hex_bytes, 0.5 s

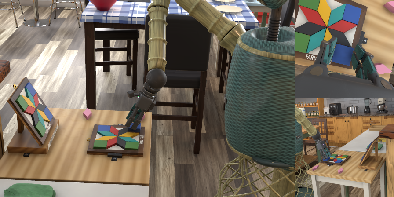R -36 955 1799, -43 90 2, 3 0 100, 53. Camera 1021, 1 42 91, 100 -3 0

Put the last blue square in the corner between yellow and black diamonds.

7DF7DA88B8008007FF9DA
